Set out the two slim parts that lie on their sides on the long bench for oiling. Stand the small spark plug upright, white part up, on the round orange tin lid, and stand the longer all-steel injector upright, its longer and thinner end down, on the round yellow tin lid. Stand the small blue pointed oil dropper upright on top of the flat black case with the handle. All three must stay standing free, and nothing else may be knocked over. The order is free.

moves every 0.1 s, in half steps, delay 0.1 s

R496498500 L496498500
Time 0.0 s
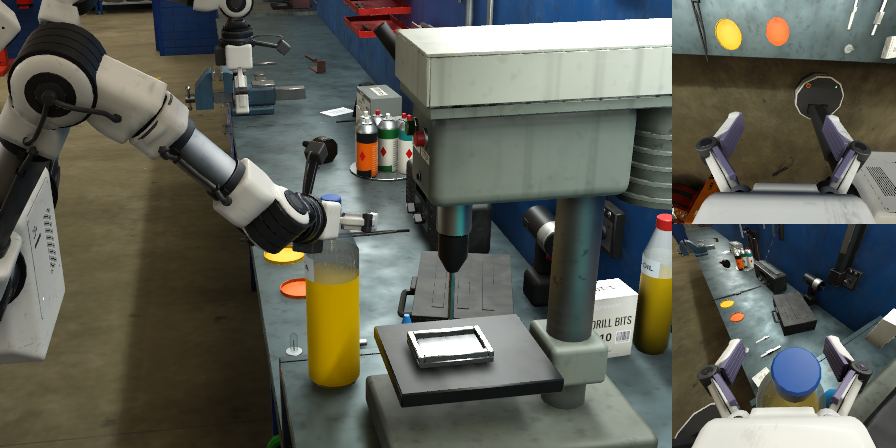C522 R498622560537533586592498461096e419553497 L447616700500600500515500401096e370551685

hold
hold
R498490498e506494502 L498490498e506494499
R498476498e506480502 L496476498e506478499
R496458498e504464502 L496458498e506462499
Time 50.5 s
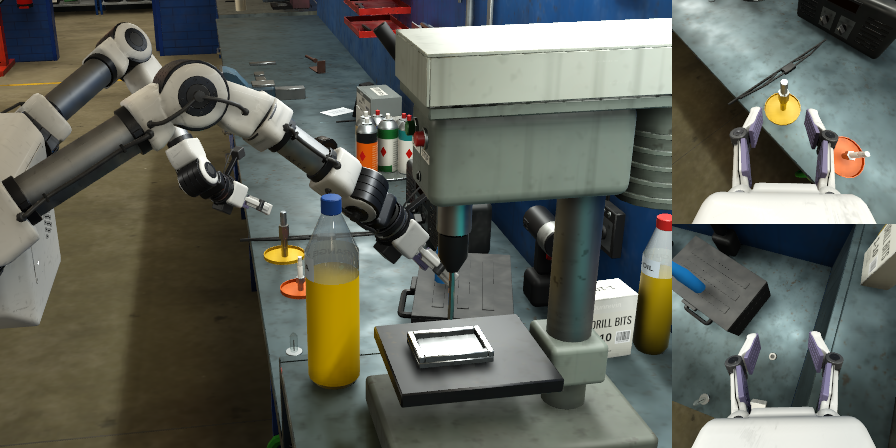C522 R539660594558574532548500412062e445574557 L448684740549556567580501440055e381589725

hold
hold
hold
hold
hold
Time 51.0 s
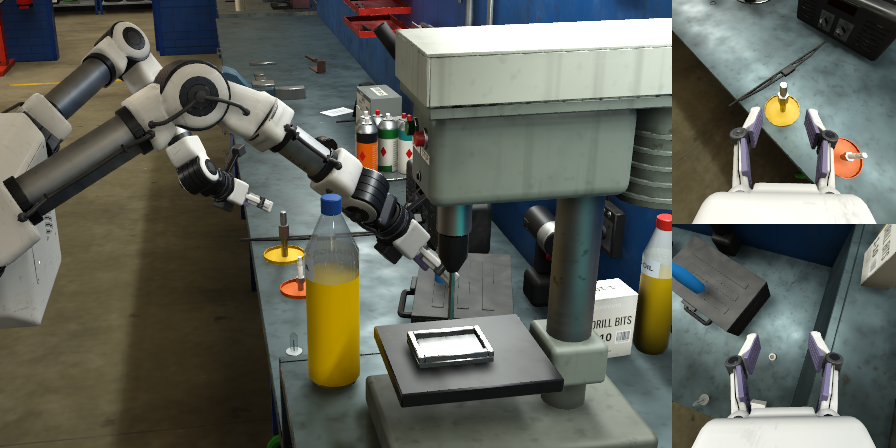C522 R539660594558574532548500412062e445574557 L448684740549555567580501440055e381589725

hold
hold
hold
hold
hold
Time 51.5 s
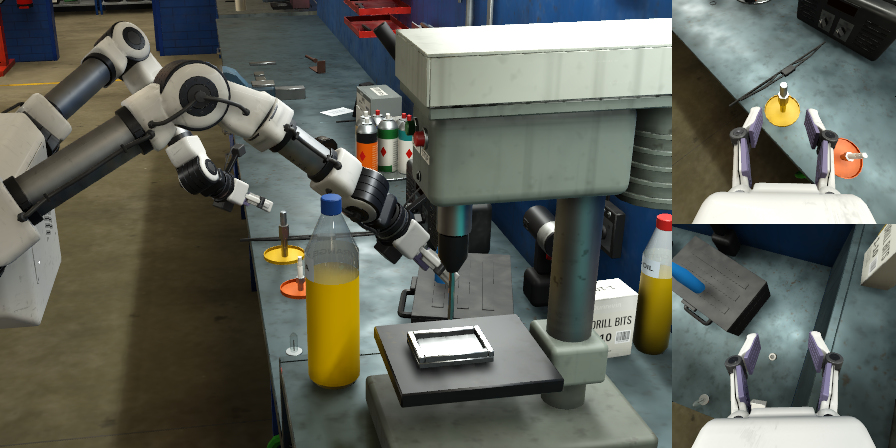C522 R539660594558574532548500412062e445574557 L448684740549555567580501440055e381589725

hold
hold
hold
hold
hold
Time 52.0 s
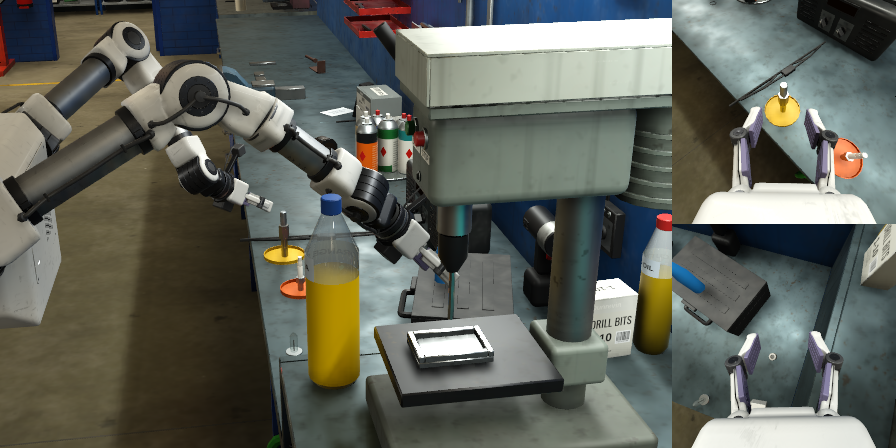C522 R539660594558574532548500412062e445574557 L448684740549555567580501440055e381589725

done
